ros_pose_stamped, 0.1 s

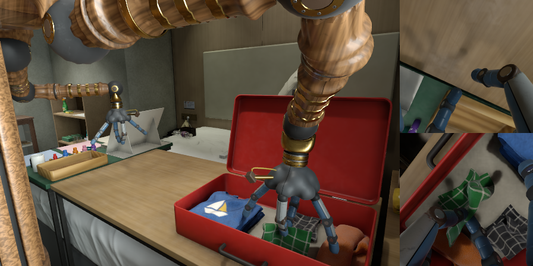R 410 -551 94, -7 6 -100, 100 2 -6, 0, tips 0 -10 179, 115 0 177, 0 9 178, -116 0 177. L 574 436 159, -1 0 -100, -23 -97 0, 31, tips 0 25 179, 146 0 158, 0 -25 179, -146 0 158. Base. Camera -184 -768 502, 75 63 -23, 64 -77 -4
right_pose: {position: {x: 0.4101, y: -0.5506, z: 0.0945}, orientation: {x: -0.698, y: -0.714, z: 0.001, w: 0.045}}
right_gripper: {position: 0.0000}
right_thumb: {thumb_x: 0.0000, thumb_y: -0.0097, thumb_z: 0.1788}
right_index: {index_x: 0.1154, index_y: -0.0001, index_z: 0.1774}
right_middle: {middle_x: 0.0003, middle_y: 0.0094, middle_z: 0.1784}
right_ring: {ring_x: -0.1161, ring_y: 0.0000, ring_z: 0.1770}
left_pose: {position: {x: 0.5743, y: 0.4361, z: 0.1590}, orientation: {x: 0.993, y: -0.117, z: -0.003, w: 0.000}}
left_gripper: {position: 0.0307}
left_thumb: {thumb_x: 0.0000, thumb_y: 0.0251, thumb_z: 0.1790}
left_index: {index_x: 0.1461, index_y: -0.0001, index_z: 0.1576}
left_middle: {middle_x: -0.0002, middle_y: -0.0252, middle_z: 0.1791}
left_ring: {ring_x: -0.1458, ring_y: 0.0000, ring_z: 0.1577}
base: {forward: 0.0000, left: 0.0000, turn_left: 0.000}

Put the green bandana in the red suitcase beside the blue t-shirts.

right_pose: {position: {x: 0.4169, y: -0.5497, z: 0.0903}, orientation: {x: -0.698, y: -0.713, z: 0.013, w: 0.064}}
right_thumb: {thumb_x: 0.0000, thumb_y: 0.0087, thumb_z: 0.1667}
right_index: {index_x: 0.1153, index_y: -0.0001, index_z: 0.1774}
right_middle: {middle_x: 0.0001, middle_y: -0.0170, middle_z: 0.1606}
right_ring: {ring_x: -0.1158, ring_y: 0.0000, ring_z: 0.1771}
left_pose: {position: {x: 0.5741, y: 0.4360, z: 0.1592}, orientation: {x: 0.993, y: -0.117, z: -0.002, w: 0.001}}
left_gripper: {position: 0.0305}
left_thumb: {thumb_x: 0.0000, thumb_y: 0.0253, thumb_z: 0.1789}
left_index: {index_x: 0.1459, index_y: -0.0001, index_z: 0.1579}
left_middle: {middle_x: 0.0000, middle_y: -0.0257, middle_z: 0.1786}
left_ring: {ring_x: -0.1452, ring_y: 0.0000, ring_z: 0.1578}
